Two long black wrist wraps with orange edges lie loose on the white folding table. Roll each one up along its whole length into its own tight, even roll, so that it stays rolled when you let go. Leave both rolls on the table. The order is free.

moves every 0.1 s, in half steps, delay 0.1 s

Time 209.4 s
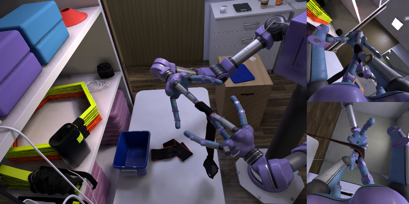C544 R524646401554514417460417460000t500490683i616500676m500508683r377500675 L533648384446482582497403477000t500509683i615500677m500492683r384500677

hold
hold
hold
hold
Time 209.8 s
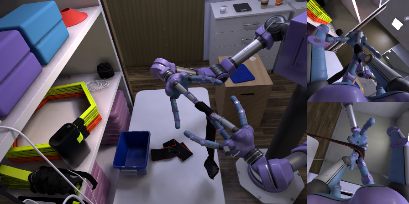C544 R524646401554514417460417460000t500490683i615500677m500508683r376500674 L533648384446482582497403477000t500509683i615500677m500492683r384500677

hold
hold
hold
hold
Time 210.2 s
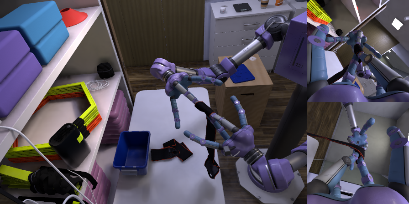C544 R524646401554514417460417460000t500490683i615500677m500508683r376500674 L533648384446482582497403477000t500509683i615500677m500492683r384500677

hold
hold
hold
hold
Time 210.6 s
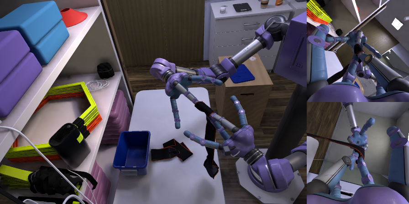C544 R524646401554514417460417460000t500490683i615500677m500508683r376500674 L533648384446482582497403477000t500509683i615500677m500492683r384500677

hold
hold
hold
hold
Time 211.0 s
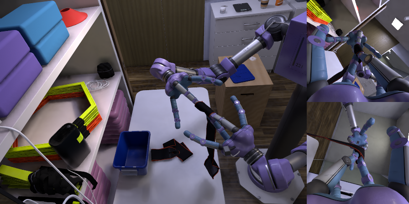C544 R524646401554514417460417460000t500490683i615500677m500508683r376500674 L533648384446482582497403477000t500509683i615500677m500492683r384500677

hold
hold
hold
R500500500502500498500
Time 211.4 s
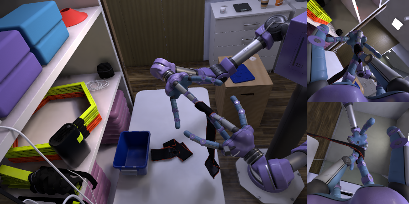C544 R524646401554514417460417460000t500490683i615500677m500508683r376500674 L533648384446482582497403477000t500509683i615500677m500492683r384500677

R500498502511504483500
R500496504523506464500
R500494504538510443500
R502494502546512428500
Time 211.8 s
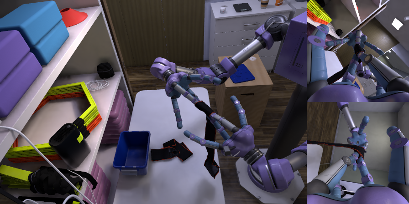C544 R524646401554514417445431453000t500490683i615500677m500508683r376500674 L533648385446482582497403477000t500509683i615500677m500492683r384500677

R504494500550512422500
R502494500550512420500
R502492500552512422500
R500492500552512422500
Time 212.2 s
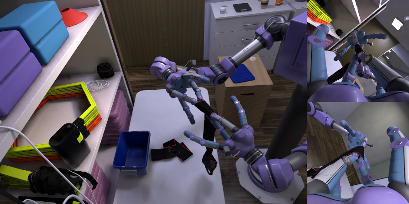C544 R524645401554513417417492445000t500490683i615500677m500508683r376500674 L533648384446482582497403477000t500509683i615500677m500492683r384500677

R500494498546512428500
R498496498537510441500
R500496498525506460500
R500498500513504481500
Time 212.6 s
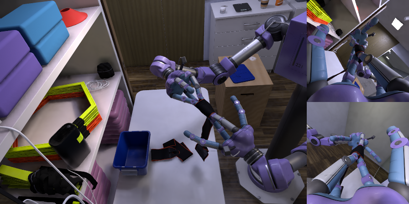C544 R524643401554513417423548458000t500490683i615500677m500508683r376500674 L533648385446482582497403477000t500509683i615500677m500492683r384500677

hold
hold
hold
hold
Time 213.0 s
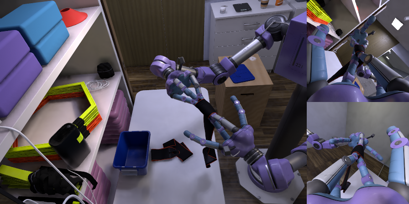C544 R524643401554513417425553460000t500490683i615500677m500508683r376500674 L533648384446482582497403477000t500509683i615500677m500492683r384500677

hold
hold
hold
hold
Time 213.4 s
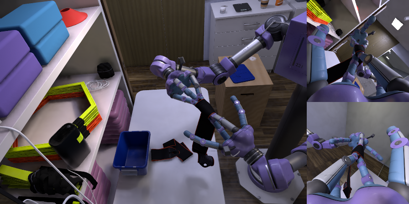C544 R524643401554513417425553460000t500490683i615500677m500508683r376500674 L533648384446482582497403477000t500509683i615500677m500492683r384500677

hold
hold
hold
hold
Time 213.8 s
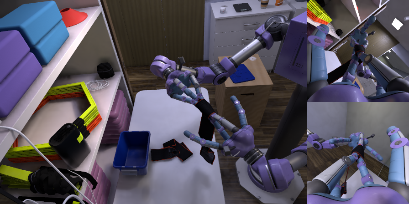C544 R524643401554513417425553460000t500490683i615500677m500508683r376500674 L533648384446482582497403477000t500509683i615500677m500492683r384500677

hold
hold
hold
hold
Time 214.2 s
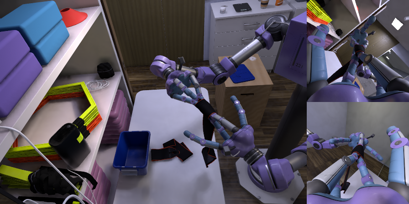C544 R524643401554513417425553460000t500490683i615500677m500508683r376500674 L533648384446482582497403477000t500509683i615500677m500492683r384500677

hold
hold
hold
hold
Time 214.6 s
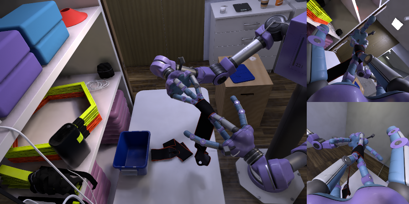C544 R524643401554513417425553460000t500490683i615500677m500508683r376500674 L533648384446482582497403477000t500509683i615500677m500492683r384500677

hold
hold
hold
hold
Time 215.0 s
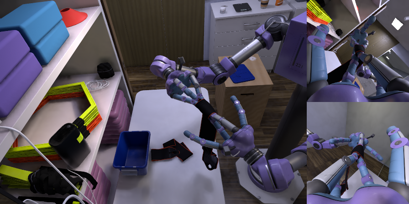C544 R524643401554513417425553460000t500490683i615500677m500508683r376500674 L533648384446482582497403477000t500509683i615500677m500492683r384500677

hold
hold
hold
hold
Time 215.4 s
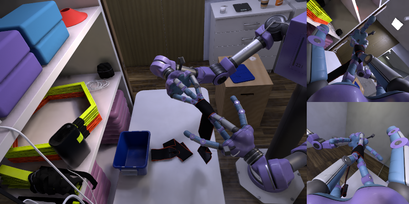C544 R524643401554513417425553460000t500490683i615500677m500508683r376500674 L533648384446482582497403477000t500509683i615500677m500492683r384500677

hold
hold
hold
hold
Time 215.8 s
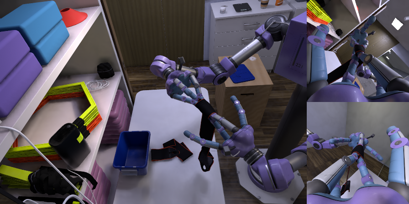C544 R524643401554513417425553460000t500490683i615500677m500508683r376500674 L533648384446482582497403477000t500509683i615500677m500492683r384500677

hold
hold
hold
hold
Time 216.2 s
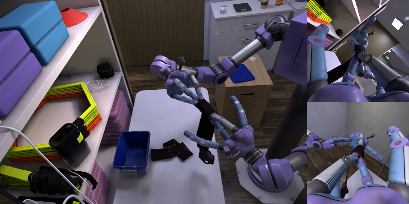C544 R524643401554513417425553460000t500490683i615500677m500508683r376500674 L533648384446482582497403477000t500509683i615500677m500492683r384500677

hold
hold
hold
hold
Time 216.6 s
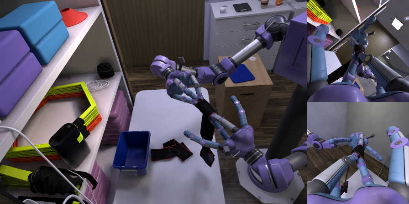C544 R524643401554513417425553460000t500490683i615500677m500508683r376500674 L533648384446482582497403477000t500509683i615500677m500492683r384500677

hold
hold
hold
hold
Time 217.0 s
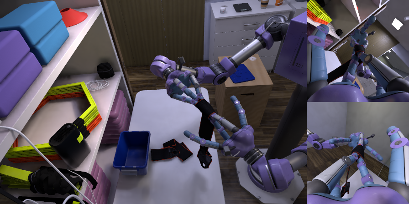C544 R524643401554513417425553460000t500490683i615500677m500508683r376500674 L533648384446482582497403477000t500509683i615500677m500492683r384500677

hold
hold
hold
hold
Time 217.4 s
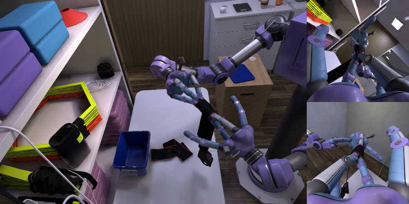C544 R524643401554513417425553460000t500490683i615500677m500508683r376500674 L533648384446482582497403477000t500509683i615500677m500492683r384500677

hold
hold
hold
hold
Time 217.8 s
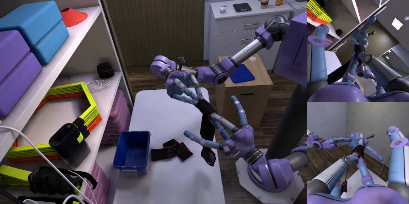C544 R524643401554513417425553460000t500490683i615500677m500508683r376500674 L533648384446482582497403477000t500509683i615500677m500492683r384500677

hold
hold
hold
hold
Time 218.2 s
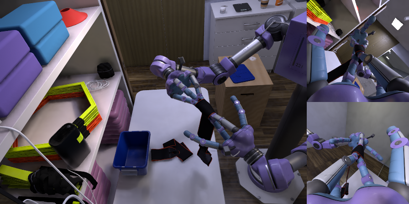C544 R524643401554513417425553460000t500490683i615500677m500508683r376500674 L533648384446482582497403477000t500509683i615500677m500492683r384500677

hold
hold
hold
hold
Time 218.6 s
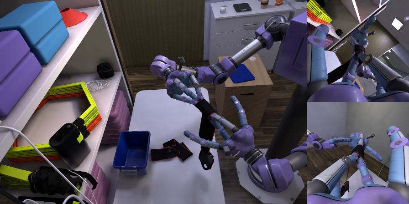C544 R524643401554513417425553460000t500490683i615500677m500508683r376500674 L533648384446482582497403477000t500509683i615500677m500492683r384500677

hold
hold
hold
hold
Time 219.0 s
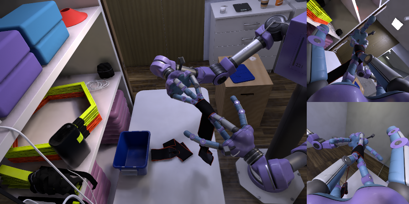C544 R524643401554513417425553460000t500490683i615500677m500508683r376500674 L533648384446482582497403477000t500509683i615500677m500492683r384500677

hold
hold
hold
hold
